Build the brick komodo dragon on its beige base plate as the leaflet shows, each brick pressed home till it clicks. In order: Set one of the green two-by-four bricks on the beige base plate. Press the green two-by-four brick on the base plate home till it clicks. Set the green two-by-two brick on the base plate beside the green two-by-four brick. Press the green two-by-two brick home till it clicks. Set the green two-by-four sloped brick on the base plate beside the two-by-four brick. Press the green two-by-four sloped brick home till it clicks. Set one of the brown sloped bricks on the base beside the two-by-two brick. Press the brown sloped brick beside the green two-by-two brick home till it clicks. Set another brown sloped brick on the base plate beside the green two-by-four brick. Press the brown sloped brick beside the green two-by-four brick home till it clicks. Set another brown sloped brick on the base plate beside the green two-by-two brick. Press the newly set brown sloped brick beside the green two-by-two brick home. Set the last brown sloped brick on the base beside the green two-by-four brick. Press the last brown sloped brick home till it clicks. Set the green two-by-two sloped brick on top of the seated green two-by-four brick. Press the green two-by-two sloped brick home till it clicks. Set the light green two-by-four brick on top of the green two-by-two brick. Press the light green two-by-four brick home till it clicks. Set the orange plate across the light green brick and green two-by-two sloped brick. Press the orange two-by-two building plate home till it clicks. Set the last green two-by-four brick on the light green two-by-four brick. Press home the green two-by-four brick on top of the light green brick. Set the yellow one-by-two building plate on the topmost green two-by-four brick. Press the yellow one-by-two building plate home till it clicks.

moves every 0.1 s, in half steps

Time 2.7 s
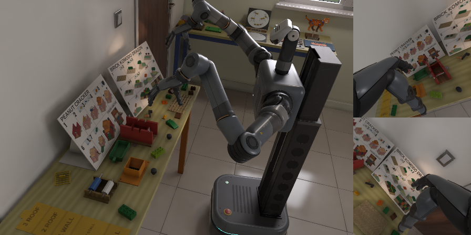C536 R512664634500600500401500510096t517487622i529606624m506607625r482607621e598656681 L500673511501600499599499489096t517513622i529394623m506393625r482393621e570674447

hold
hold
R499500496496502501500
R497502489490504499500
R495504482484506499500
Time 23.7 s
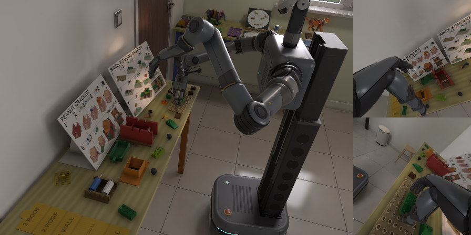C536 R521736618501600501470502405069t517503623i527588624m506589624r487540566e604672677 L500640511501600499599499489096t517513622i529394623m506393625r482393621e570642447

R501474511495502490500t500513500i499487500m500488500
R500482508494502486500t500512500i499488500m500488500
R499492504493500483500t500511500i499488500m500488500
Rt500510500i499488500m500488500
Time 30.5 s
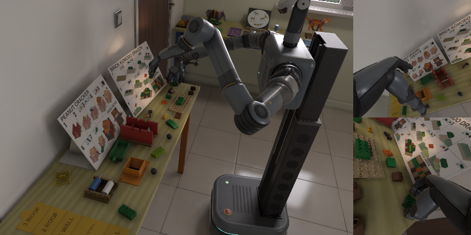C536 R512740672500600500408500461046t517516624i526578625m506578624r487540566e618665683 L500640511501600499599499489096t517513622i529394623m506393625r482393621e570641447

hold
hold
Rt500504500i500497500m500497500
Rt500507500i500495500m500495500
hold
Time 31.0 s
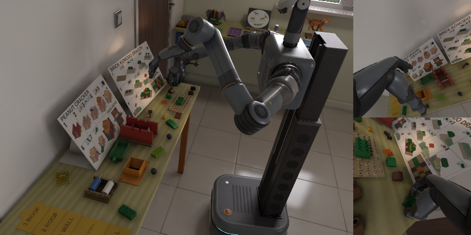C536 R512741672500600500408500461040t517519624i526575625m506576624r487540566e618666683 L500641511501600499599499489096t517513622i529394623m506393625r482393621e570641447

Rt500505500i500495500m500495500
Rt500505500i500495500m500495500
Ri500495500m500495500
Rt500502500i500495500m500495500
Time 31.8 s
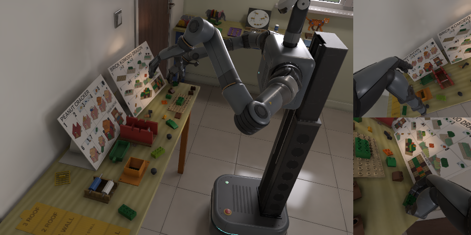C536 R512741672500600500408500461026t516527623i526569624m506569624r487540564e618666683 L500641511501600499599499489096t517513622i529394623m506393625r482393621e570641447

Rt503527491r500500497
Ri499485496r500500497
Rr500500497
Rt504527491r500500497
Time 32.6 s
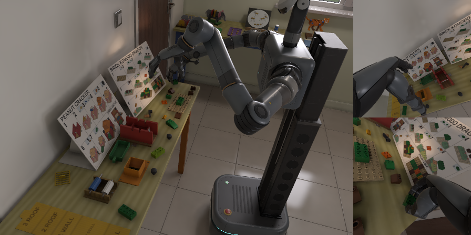C536 R512736671500600500407500464026t516527623i526569624m506569624r487541558e619664684 L500641511501600499599499489096t517513622i529394623m506393625r482393621e570641447

R517452451501526498500r500501499
R523460432500532500500
R525470424500534500500
R523480421500536500500
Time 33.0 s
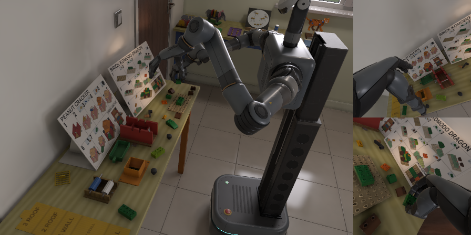C536 R517728656501600501401501487026t516527623i526569624m506569624r487542557e625662685 L500640511501600499599499489096t517513622i529394623m506393625r482393621e570641447

R524484420499536502500
R524488420499536502500
R525494422500534500500
R525508424500534500500
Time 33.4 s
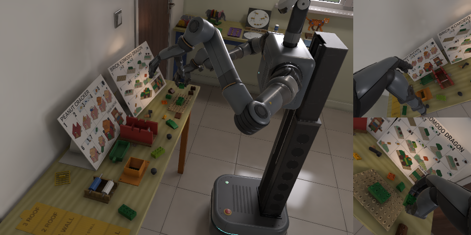C536 R522726639500600501401500514026t516527623i526569624m506569624r487542557e627674680 L500640511501600499599499489096t517513622i529394623m506393625r482393621e570641447

R521520431500532500500
R513528456500522500500
R505528483500512500500
R501520496
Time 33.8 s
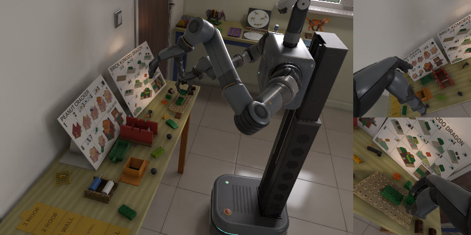C536 R525731631500600501404500529026t516527623i526569624m506569624r487542557e625684674 L500641511501600499599499489096t517513622i529394623m506393625r482393621e570641447

hold
hold
hold
R499510502
R497520503498502499500
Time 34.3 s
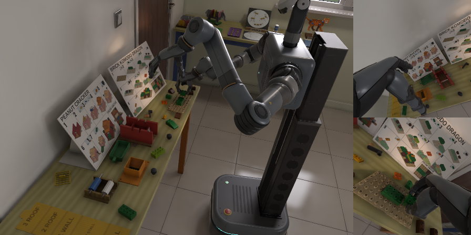C536 R524733631500600501404500528026t516527623i526569624m506569624r487542557e625685673 L500641511501600499599499489096t517513622i529394623m506393625r482393621e570641447

R498524501
R500522500500500500500e498502499
R500518500
R500514500
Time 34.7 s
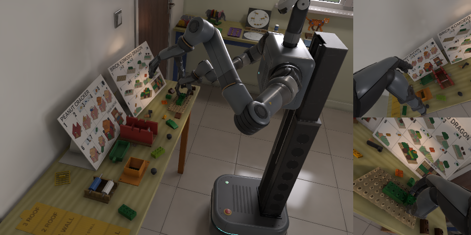C536 R524737631500600500404500529026t516527623i526569624m506569624r487542557e625686673 L500641511501600499599499489096t517513622i529394623m506393625r482393621e570642447

R500508500
Rt505527491r500501499
hold
hold
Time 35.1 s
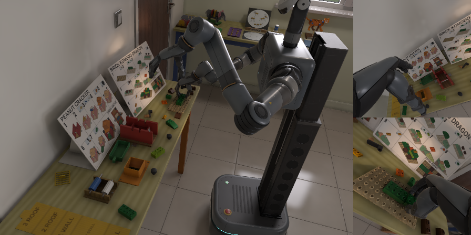C536 R524738631500600500404500529026t517527623i526569624m506569624r486543557e625686673 L500640511501600499599499489096t517513622i529394623m506393625r482393621e570642447

R500500500
R500498500
hold
R499500498
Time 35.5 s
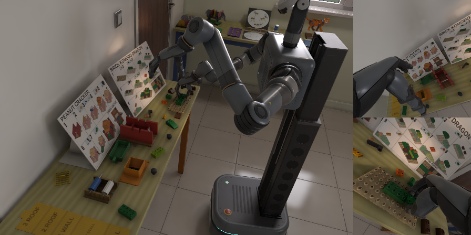C536 R524738631500600500404500529026t517527623i526569624m506569624r486543556e625686673 L500641511501600499599499489096t517513622i529394623m506393625r482393621e570642447

hold
hold
R499502502500498500500
R499502504
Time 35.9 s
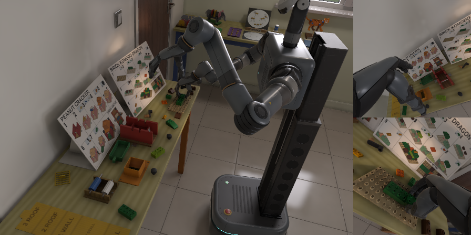C536 R524738631500600500404500528026t517527623i526569624m506569624r486543556e624686672 L500641511501600499599499489096t517513622i529394623m506393625r482393621e570642447

R498500501500502500500
R499500498500504500500
R502500494500500500500
R503500497500496500500
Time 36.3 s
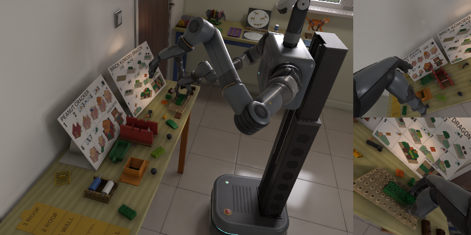C536 R524738630500600500404500529026t517527623i526569624m506569624r486543556e624686672 L500641511501600499599499489096t517513622i529394623m506393625r482393621e570642447

R504500501500500500500
R503500505500504500500
hold
R498502501500500500500
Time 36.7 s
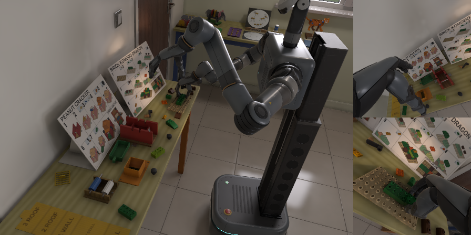C536 R524738631500600500405500530026t518527623i526569624m506569624r486543556e625686672 L500640511501600499599499489096t517513622i529394623m506393625r482393621e570642447

R498502499500498500500
hold
R501506498
R501510498
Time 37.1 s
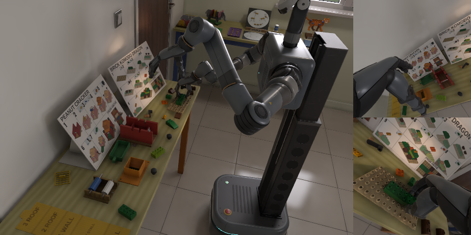C536 R524738631500600500404500529026t518527623i526569624m506568624r486543556e625686672 L500640511501600499599499489096t517513622i529394623m506393625r482393621e570642447

R501514498
R501518498
R500520500t502527491m500488496
R500522500
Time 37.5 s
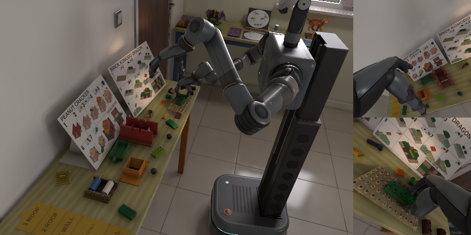C536 R524739631499600500404499529026t517526623i526569624m506568624r486543556e625687672 L501640511501600499599499489096t517513622i529394623m506393625r482393621e570642447

hold
hold
R500516500
R500510500
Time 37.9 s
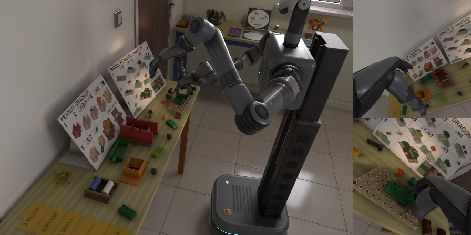C536 R524739631500600500404500529025t517527623i526569624m506568624r486543556e625687672 L501640511501600499599499489096t517513622i529394623m506393625r482393621e570642447

R500506500
R500502500
hold
hold
R501500498
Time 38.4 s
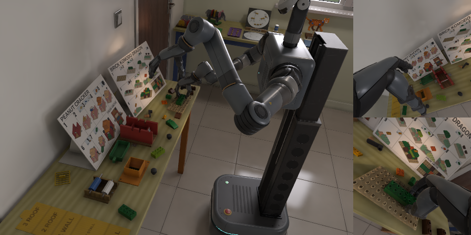C536 R524739631500600500404500529026t517527623i526569624m506568624r486543556e625687672 L500640511501600499599499489096t517513622i529394623m506393625r482393621e570642447

Rt502520494i499490498m500491497
Rt501507498i500497499m500497499
Rt500499500i500501500m500501500
R500500500t500499500i500501500m500501500
Rt500499500i500501500m500501500
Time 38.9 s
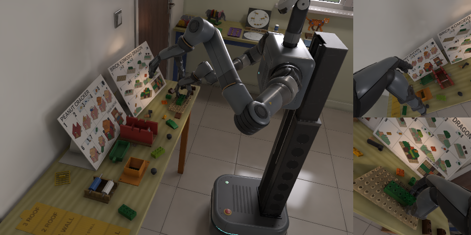C536 R524739631500600500404500529030t517524623i526571625m506571624r486543556e625687672 L500640511501600499599499489096t517513622i529394623m506393625r482393621e570642447

Rt500498500i500502500m500502500
Rt500497500i500504500m500504500
Rt500497500m500503500
Rt500497500i500501500m500501500r500499504
Rr500498506
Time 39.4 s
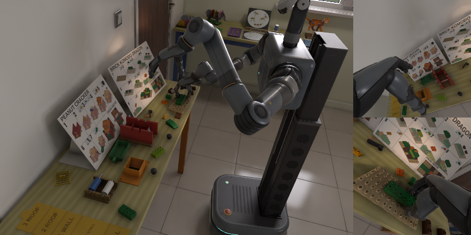C536 R524739631500600500404500529037t517521623i526574625m506574624r487542559e625687672 L500640511501600499599499489096t517513622i529394623m506393625r482393621e570642447

R500496500r500498507
R500484500r500499505
R500470500502500501500t500503500i500498500m500498500r500499505
R502468499507502498500t500508500i499492500m500493500
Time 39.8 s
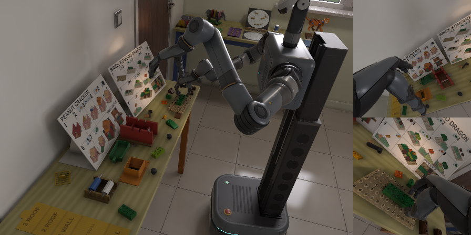C536 R524735631500600501404500529034t517522623i526573625m506572624r487540566e624686673 L500640511501600499599499489096t517513622i529394623m506393625r482393621e570642447

R503474497511502497500t500506500i499494500m500495500
R503486497514504494500t500506499r500500499
R501492498516504494500t500500501i500498500m500499500r500501500
R501496498511502497500t500503500i500495500m500496500
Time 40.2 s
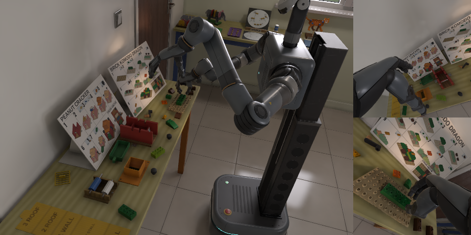C536 R525732630504599512405500532024t517527624i525567625m506568624r487540567e620686672 L500641511501600499599499489096t517513622i529394623m506393625r482393621e570642447

hold
R500500500t500504500m500496501
Rt500505499i500498499m500499500r500500499
Rt501512497i500494498m500495498r500500497
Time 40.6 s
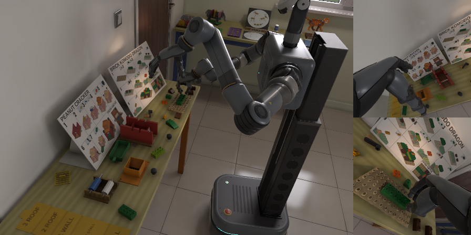C536 R525732630504599512405500532014t517532623i525562624m506563624r487541566e619686671 L500640511501600499599499489096t517513622i529394623m506393625r482393621e570642447

Rt500503500i500496500m500495500r500499500
Rt500500501i500498501
Rt499499502i500499501m500497501
Rt500502501i500496500m500495500
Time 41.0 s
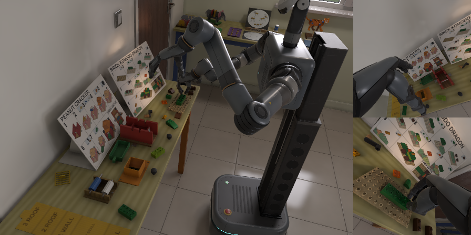C536 R525732630504599512405500532006t517535624i525558625m506558625r487540567e619686671 L500640511501600499599499489096t517513622i529394623m506393625r482393621e570642447

Rt500504500i500495500m500495500
Rt500506500i500495500m500495500
R500502500m500498500
R500508500t501511496i500495498m500495497r500501499e498496501
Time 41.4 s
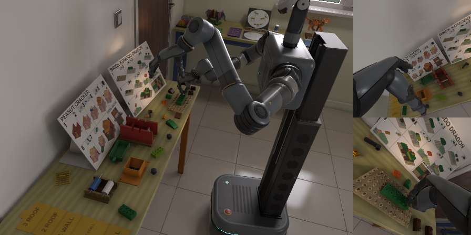C536 R524732630504599512405500532000t517541624i524553625m506553625r487540567e619686671 L500641511501600499599499489096t517513622i529394623m506393625r482393621e570642447

R500516500t503520492i499490496m500490495r500500497
R500524500t503521491i499489496m500489495
R502530501t502512496i499493498m500495498r500500497
R502528501t501503499i500497499m500499500r500500497
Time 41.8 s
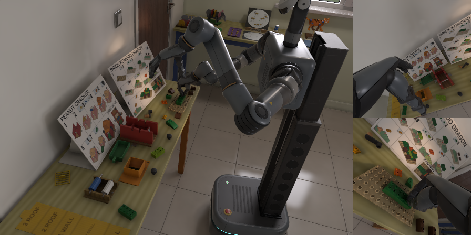C536 R524735630503599513405498531000t516544623i524552624m506550623r487540563e619687671 L501640510501600499599499489096t517513622i529394623m506393625r482393621e570641447

R502534501t502504499r500500497
R501536502495500496500r500501498
R503534505490500497500t501507498
R505534506479500502500t502508497i500498499m500499500r500501500
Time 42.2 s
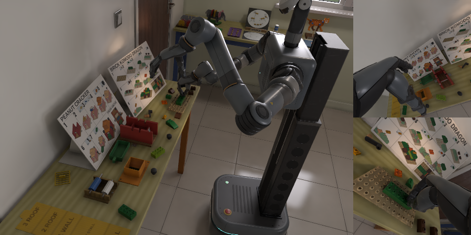C536 R524735630501600508405498531000t516541624i524550624m506548622r487541560e620687671 L501640510500600499599500489096t517513622i529394623m506393625r482393621e570642447

R506534508469500505500t502510497r500500501
R506532508469500507500t502511496i500497499m500498500
R506532508473502507500
R505532504483502501500t502513495i500496498
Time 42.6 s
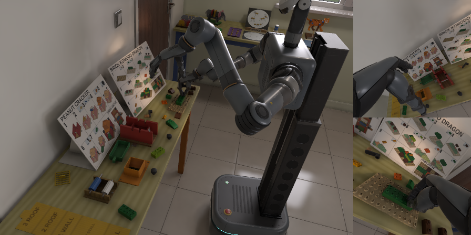C536 R524735631494599488405498532000t516540624i524551624m506547620r487541561e629685673 L501640510500600499599499489096t517513622i529394623m506393625r482393621e570642447

R506530502t502515495i500495498m500498501r500500499
R506516500e503496503
R504500499t503517494i500494498
R502488499501500498500m500497500r500501499
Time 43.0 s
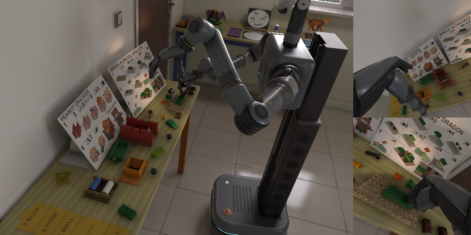C536 R525735631496599487405500532000t517542623i524552624m506548622r487541560e629683675 L500641511501600499599499489096t517513622i529394623m506393625r482393621e570642447

R501478498505500497500t502516494
R501468498511500497500t501507497i500498499m500502500r500500501
R501466498514500496500t500492500i501509500m500511501r500499504
R499478498509500497500t500481501i501515500m500516502r500499506
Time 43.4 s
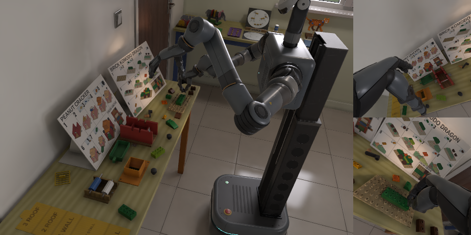C536 R525728631498600495405500532000t517540623i524557624m506555623r487541563e626682675 L500640510501600499599499489096t517513622i529394623m506393625r482393621e570642447

Rm500518502r500499505
R500500500i501510500
Rt500495500
hold
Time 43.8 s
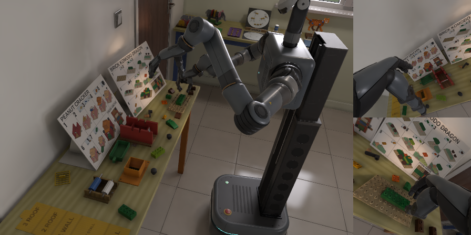C536 R525728631499600495405500532029t517524624i526569624m506569625r487540566e625682675 L500640511501600499599499489096t517513622i529394623m506393625r482393621e570642447

hold
R499484498500498500500t500498500i500502500m500502500
R498468491500494500500t500492500i501508500m500508500
R493462469500482500500m500508500
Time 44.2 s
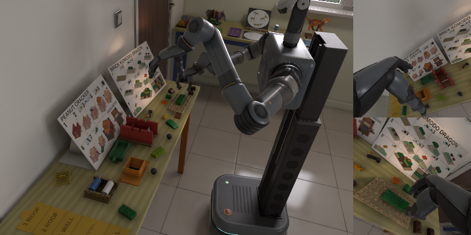C536 R524724629499600495404500528039t517519624i526575624m506575625r487540566e624681676 L500640511501600499599499489096t517513622i529394623m506393625r482393621e570642447

R487466446502470501500
R483474430502464501500
R481486425500464500500e450500491
R481494423500464500500
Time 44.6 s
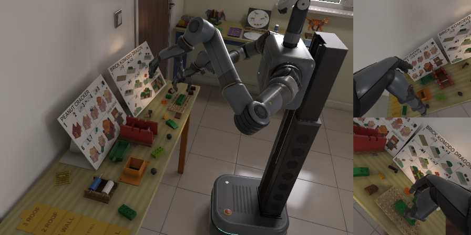C536 R521719614500600496400500502045t516516624i526578624m506578625r487540566e615680675 L500641511501600499599499489096t517513622i529394623m506393625r482393621e570642447

R481498425502464501500
R481502423500464500500
R481504423500466500500
R483504424500466500500
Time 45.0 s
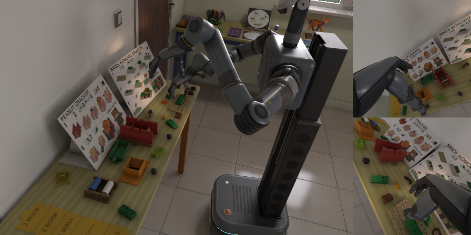C536 R516720597501600498403500476045t516516624i526578624m506578625r487540566e604682670 L500640511501600499599499489096t517513622i529394623m506393625r482393621e570642447

R483506424502464501500
R483508424502464501500
R481508423499464502500
R482512426499464502500
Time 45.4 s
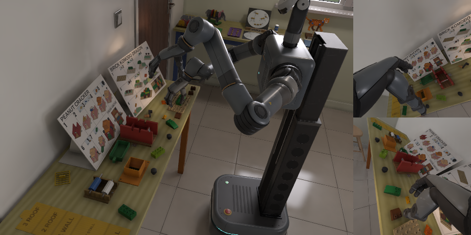C536 R512721581500600499413500450045t516516624i526578624m506578625r487540566e593683663 L500640511501600499599499489096t517513622i529394623m506393625r482393621e570642447

R482518428500466500500
R485528433500466500500
R487534440499466502500
R491536462499476502500
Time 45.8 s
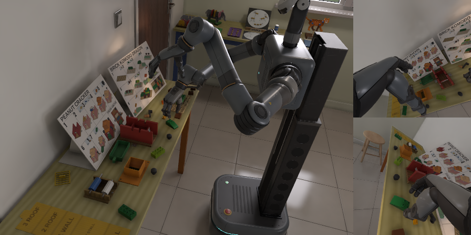C536 R509728567500600500429500430045t516516624i526578624m506578625r487540566e584684655 L500641511501600499599499489096t517513622i529394623m506393625r482393621e570642447

R496530484499486502500
R501518496
hold
hold
R500500500500500500500
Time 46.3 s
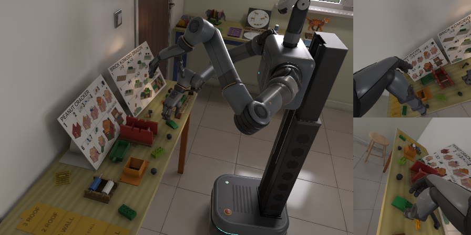C536 R509731566500600499432499427045t516516624i526578624m506578625r487540566e583684653 L500640511501600499599499489096t517513622i529394623m506393625r482393621e570642447

R499502502
R499512502
R499524502
R500532500
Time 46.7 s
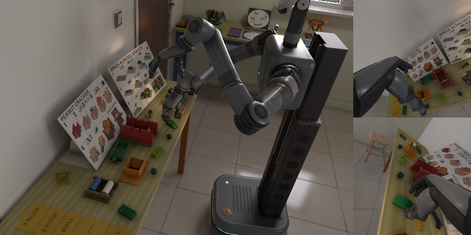C536 R509735566500600500432500427045t516516624i526578624m506578625r487540566e583685653 L500640511501600499599499489096t517513622i529394623m506393625r482393621e570642447

R500532500
R500526500
R500520500
R500514500
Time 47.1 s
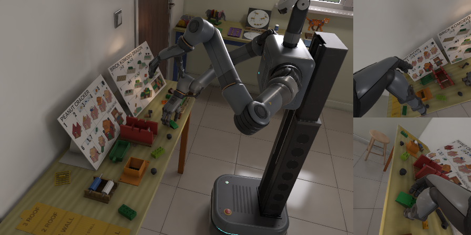C536 R509740566500600500432500427045t516516624i526578624m506578625r487540566e584687651 L500641511501600499599499489096t517513622i529394623m506393625r482393621e570642447

R500508500
hold
hold
Rt500505500i500498500m500497500
Rt500507500i500495500m500495500
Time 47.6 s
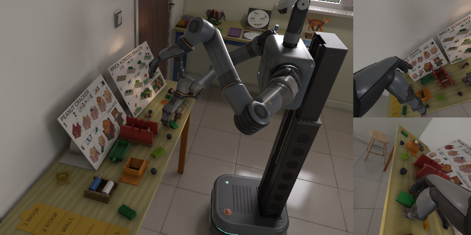C536 R509741566500600499432499427044t517517624i526577624m506577625r487540566e584687651 L500641511501600499599499489096t517513622i529394623m506393625r482393621e570642447

Rt500507500m500495500
Rt500505500i500496500m500495500
Rt500505500i500496500m500495500
Rt500504500i500496500m500495500
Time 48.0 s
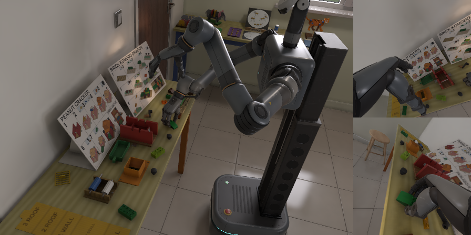C536 R509741566500600499432499427030t517524624i526572624m506571625r487540566e584687651 L500641511501600499599499489096t517513622i529394623m506393625r482393621e570642447

Rt500500499i500496500m500499500
Rt501505499i500499500m500498499
Rt502517496i500494499m500493498r500500498
Rt503527492i499490497m500488496r500500497
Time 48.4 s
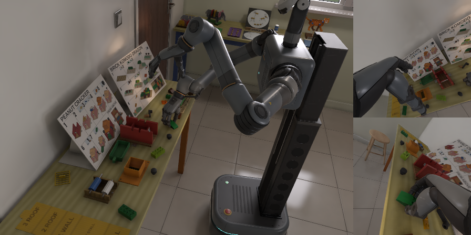C536 R509741566500600499432499427027t517526624i526570625m506570625r487540566e584687651 L500641511501600499599499489096t517513622i529394623m506393625r482393621e570642447

Rt503528490i499487496m500486495r500500497
Rt503528490i499486496m500485494r500500497
Rr500500497
Rr500500497
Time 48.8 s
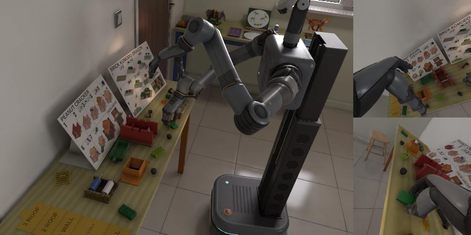C536 R509741566500600500432499427026t517527623i526570624m506569624r487540562e584687651 L500641511501600499599499489096t517513622i529394623m506393625r482393621e570642447

Rr500500497
R500498500
R500484500r500501498e494488507
R501470504500504500500
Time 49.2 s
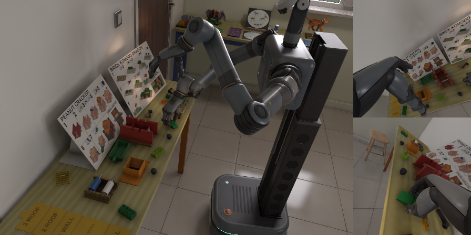C536 R508739566500600499432499427026t517527623i526570624m506569624r487541559e584686652 L500641511501600499599499489096t517513622i529394623m506393625r482393621e570642447

R504464516500516500500
R505462526498528499500t502527490r500501499
R506468535500532500500
R509476540501534498500
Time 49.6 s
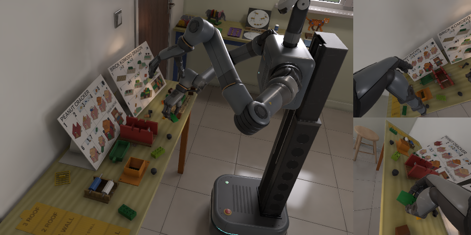C536 R509732571500600499420499440026t516528623i526570624m506569624r487542557e587686655 L500641511501600499599499489096t517513622i529394623m506393625r482393621e570642447

R508482544501534498500
R507486546500534500500
R509488547500534500500
R509488548500534500500
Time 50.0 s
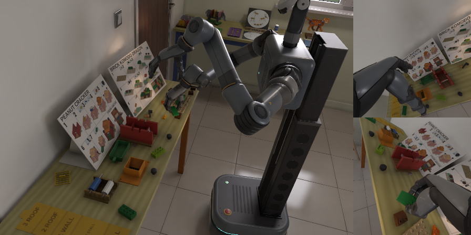C536 R511728581500600499407500463026t516528623i526570624m506569624r487542557e594688659 L500641511501600499599499489096t517513622i529394623m506393625r482393621e570642447

R509490547502534501500
R509492547502534501500
R509494547500534500500
R509496548500534500500
